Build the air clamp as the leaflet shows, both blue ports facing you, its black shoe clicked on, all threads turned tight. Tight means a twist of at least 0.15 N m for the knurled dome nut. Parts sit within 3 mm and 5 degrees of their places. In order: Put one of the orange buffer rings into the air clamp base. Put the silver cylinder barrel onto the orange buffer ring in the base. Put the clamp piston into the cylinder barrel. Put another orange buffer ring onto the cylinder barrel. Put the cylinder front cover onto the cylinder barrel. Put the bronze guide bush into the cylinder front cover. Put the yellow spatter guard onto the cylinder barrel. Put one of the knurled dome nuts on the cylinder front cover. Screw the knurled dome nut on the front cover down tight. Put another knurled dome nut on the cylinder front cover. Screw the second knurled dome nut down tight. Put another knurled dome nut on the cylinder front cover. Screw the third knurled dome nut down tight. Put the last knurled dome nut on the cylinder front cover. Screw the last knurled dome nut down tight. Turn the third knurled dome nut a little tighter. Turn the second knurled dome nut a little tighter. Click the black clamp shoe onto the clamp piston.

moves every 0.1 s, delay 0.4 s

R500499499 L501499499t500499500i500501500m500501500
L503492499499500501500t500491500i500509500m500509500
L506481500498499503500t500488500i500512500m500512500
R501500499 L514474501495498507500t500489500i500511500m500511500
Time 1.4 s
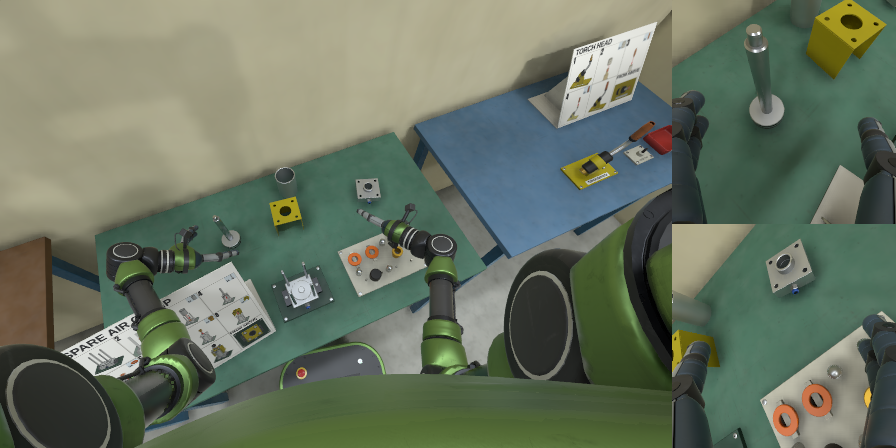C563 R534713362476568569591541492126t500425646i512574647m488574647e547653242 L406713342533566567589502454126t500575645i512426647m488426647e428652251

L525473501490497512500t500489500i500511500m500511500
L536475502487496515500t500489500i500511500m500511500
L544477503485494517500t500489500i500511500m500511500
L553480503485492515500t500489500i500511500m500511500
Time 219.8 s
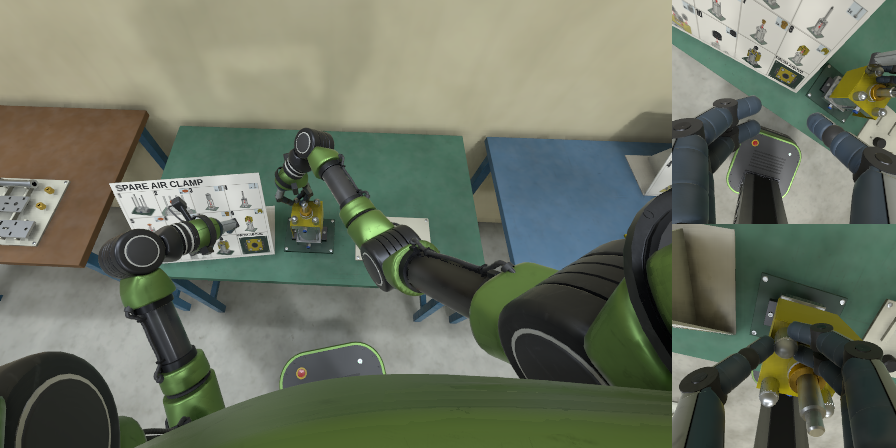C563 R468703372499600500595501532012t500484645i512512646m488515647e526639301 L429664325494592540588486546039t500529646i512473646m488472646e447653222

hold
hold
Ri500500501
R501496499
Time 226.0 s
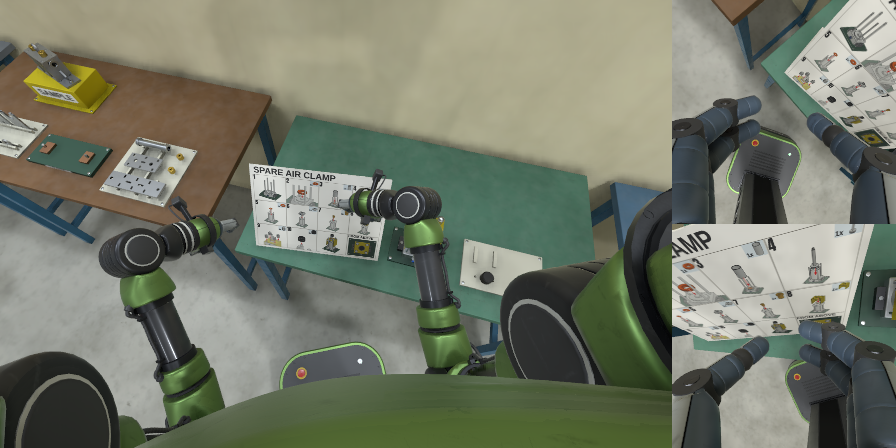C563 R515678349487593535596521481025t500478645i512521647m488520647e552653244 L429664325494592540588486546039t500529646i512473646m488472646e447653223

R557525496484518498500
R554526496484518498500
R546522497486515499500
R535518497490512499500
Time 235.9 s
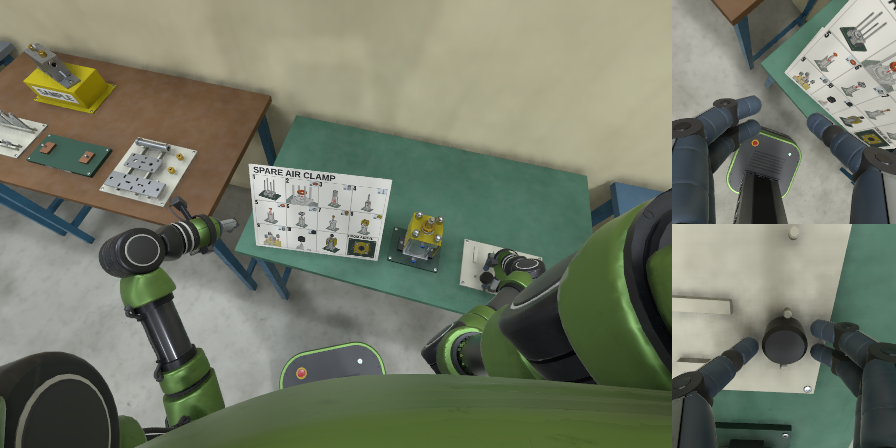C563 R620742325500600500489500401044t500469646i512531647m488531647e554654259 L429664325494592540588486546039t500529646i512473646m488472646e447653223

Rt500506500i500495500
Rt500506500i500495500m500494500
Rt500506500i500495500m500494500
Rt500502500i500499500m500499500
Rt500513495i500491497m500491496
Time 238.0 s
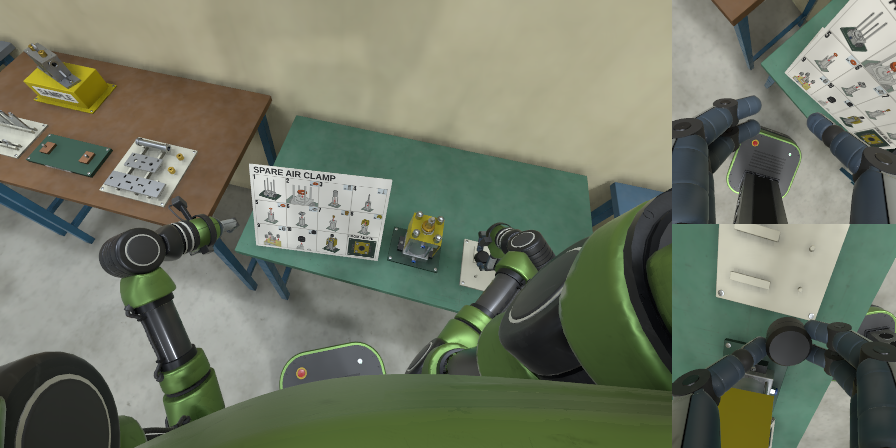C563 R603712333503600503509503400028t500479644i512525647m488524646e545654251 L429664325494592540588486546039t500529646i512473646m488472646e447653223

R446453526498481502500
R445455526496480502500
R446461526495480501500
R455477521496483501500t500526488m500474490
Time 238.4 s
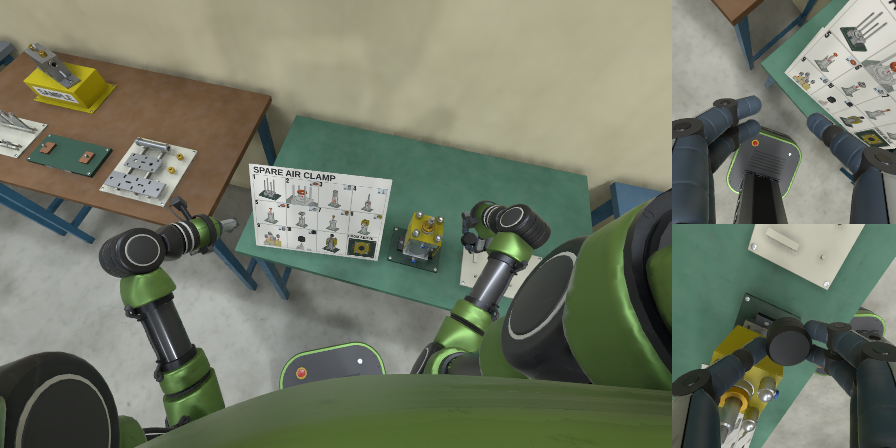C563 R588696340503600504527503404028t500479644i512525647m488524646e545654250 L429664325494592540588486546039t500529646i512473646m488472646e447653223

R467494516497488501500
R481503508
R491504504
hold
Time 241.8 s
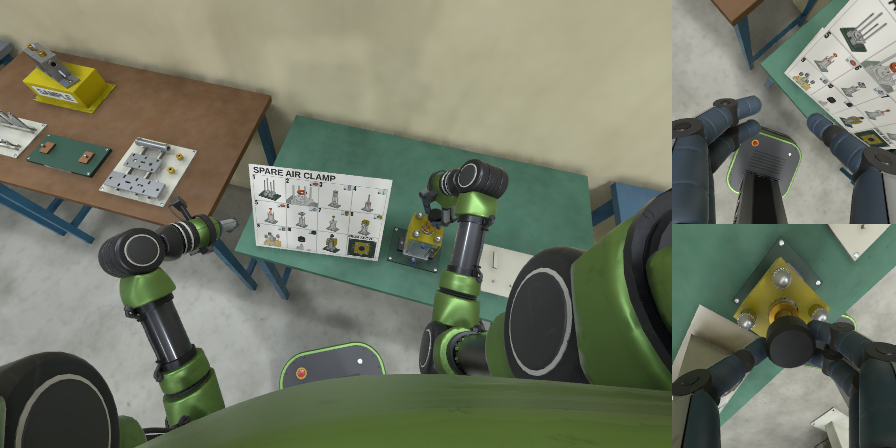C563 R564687351504600493553492416025t500481643i512527646m488521646e551654260 L429664325494592540588486546039t500529646i512473646m488472646e447653223

hold
R501502499
R501508499
R501514499
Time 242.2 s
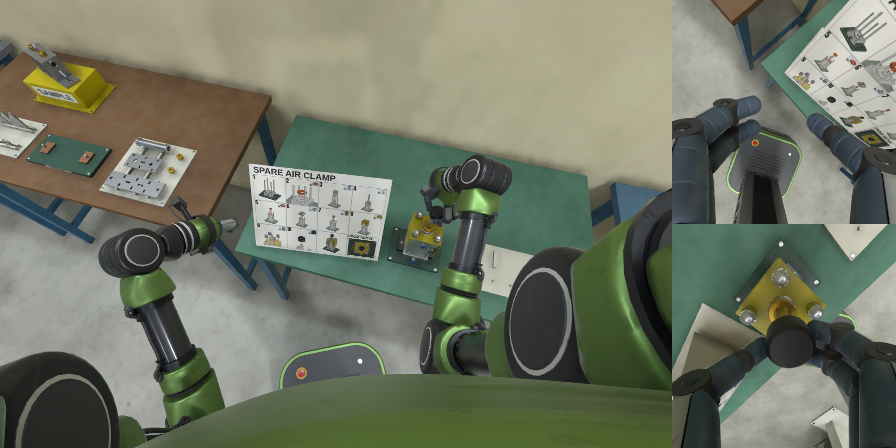C563 R564684352504600493553492416025t500481643i512527646m488521646e551654261 L429664325494592540588486546039t500529646i512473646m488472646e447653223

R501518499
R501519499
R501518499
R501512499
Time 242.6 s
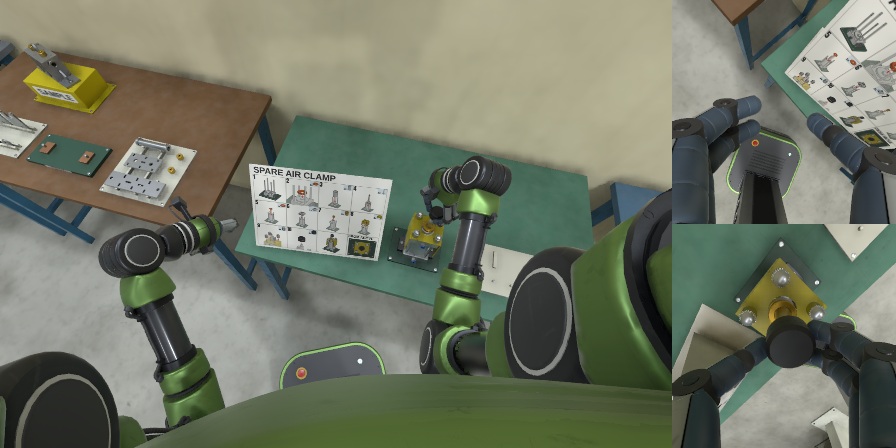C563 R565685352504600493553492416025t500481643i512527646m488521646e551654261 L429664325494592540588486546039t500529646i512473646m488472646e447653223

hold
hold
hold
hold
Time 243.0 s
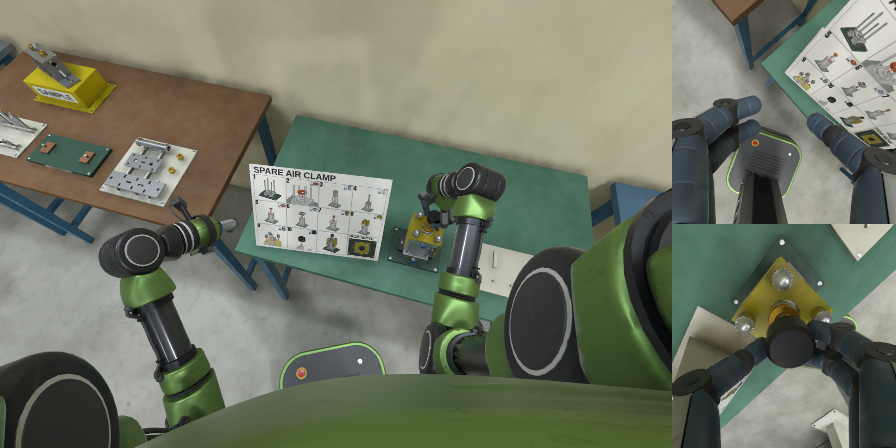C563 R565691352504600493553492416025t500481643i512527646m488521646e551654260 L429664325494592540588486546039t500529646i512473646m488472646e447653223

Rt500520492i500480494m500483494
Rt500507498i500493499m500494499
Rt500499500i500501500m500501500
R502500499t500498500i500502500m500502500
R504490498501500500500t500497500i500503500m500503500
R508478497503499499500t500497500i500504500m500503500
R522473492509499498500t500485501i500511500m500514500
R537476486516499496500t500473501i500517500m500524499
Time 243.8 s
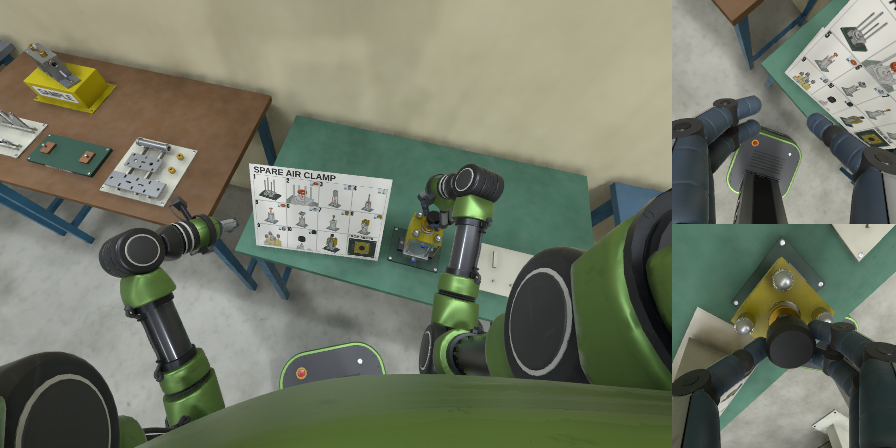C563 R565692352504600493553492416028t500480643i512528647m488522646e551654260 L429664325494592540588486546039t500529646i512473646m488472646e447653224

R553487480519499495500t500475501i500512500m500520500
R563498478520499494500t500488501m500510500
R567511478517499492500t500499501m500501501
R568522479514500491500m500499500
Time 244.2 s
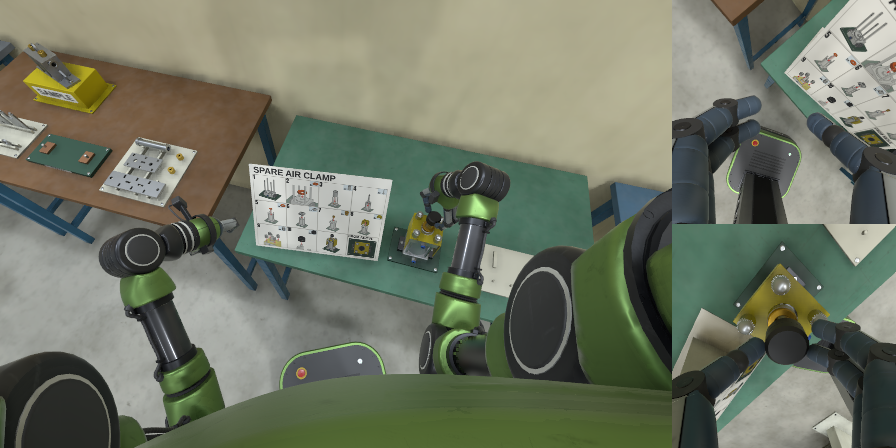C563 R567687352505600496553494416041t500473644i512533647m488529646e551654259 L429664325494592540588486546039t500529646i512473646m488472646e447653223

R566531480512501489500t500502500
R562536480512501489500
R552533483511501490500
R540527486509501491500
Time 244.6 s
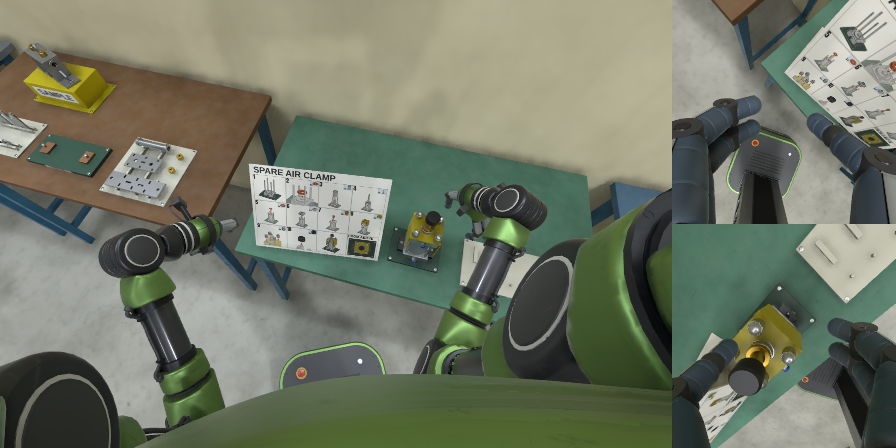C563 R584685347510598516555508417077t500451645i512545647m488547646e547654251 L429664325494592540588486546039t500529646i512473646m488472646e447653224

R525517490
R513510494503501496500
hold
hold
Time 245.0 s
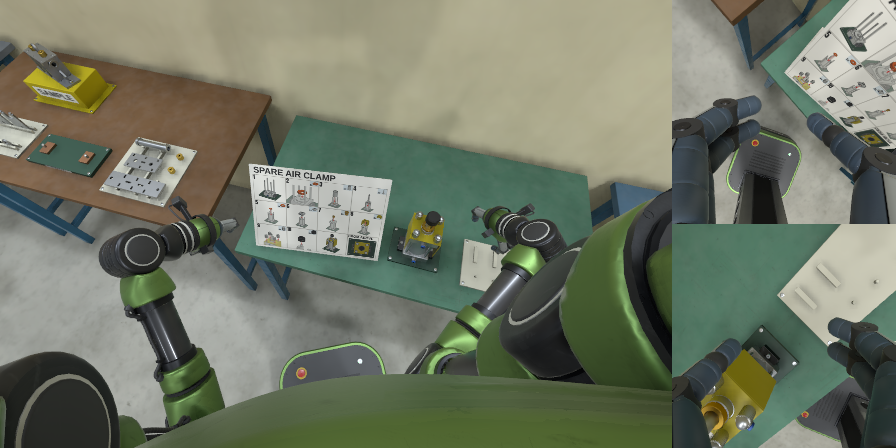C563 R604695341520594529555513418075t500454645i512545647m488546646e543653249 L429664325494592540588486546039t500529646i512473646m488472646e447653223

hold
hold
R499499499
hold
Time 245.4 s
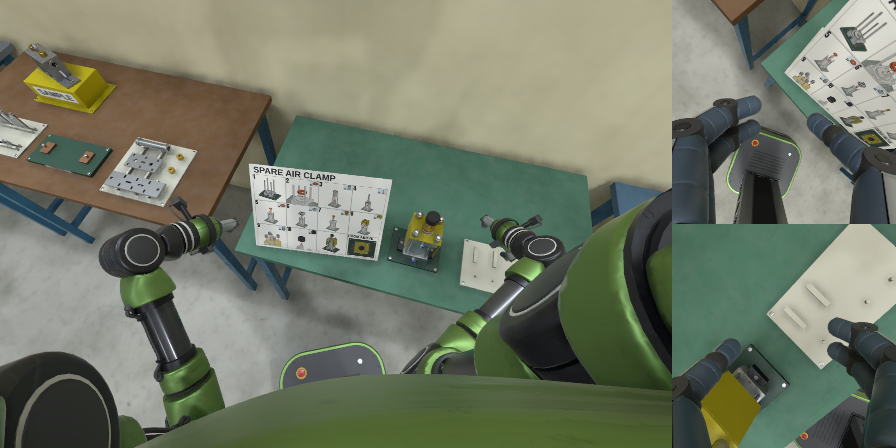C563 R610699339525591533556515418074t500454645i512545647m488546646e542653249 L429664325494592540588486546039t500529646i512473646m488472646e447653223

hold
hold
hold
hold
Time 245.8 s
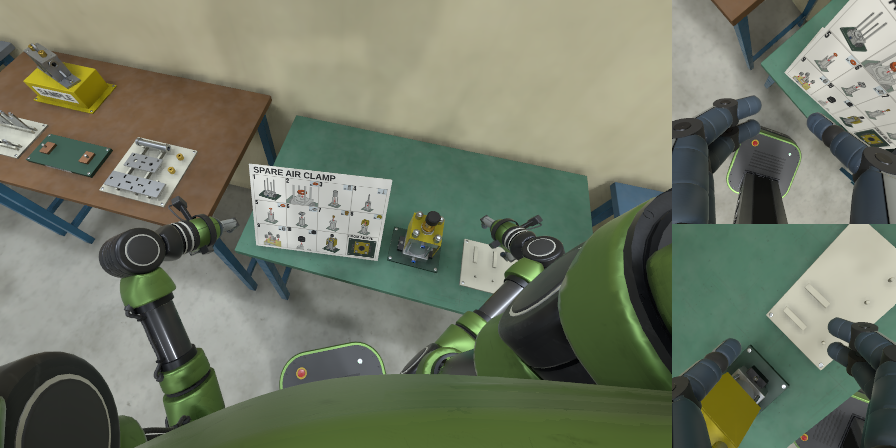C563 R610699339525591533555514418075t500454645i512545647m488546646e542653249 L429664325494592540588486546039t500529646i512473646m488472646e447653223

hold
hold
hold
hold
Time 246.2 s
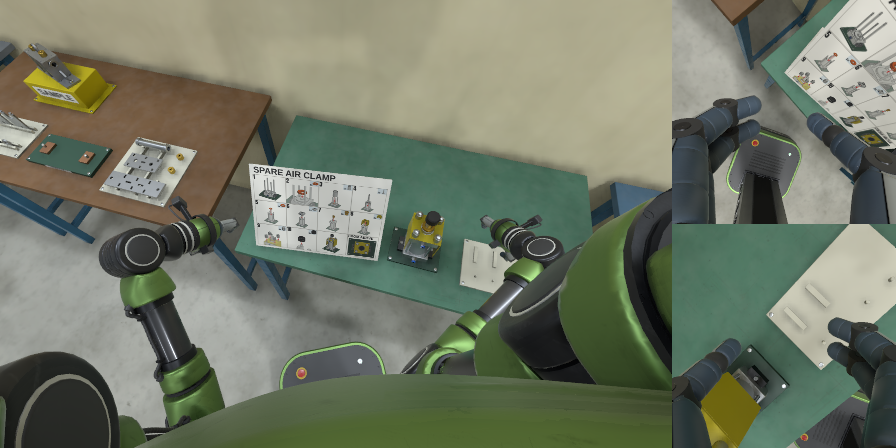C563 R610699339525591533555514418075t500454645i512545647m488546646e541653249 L429664325494592540588486546039t500529646i512473646m488472646e447653223

done
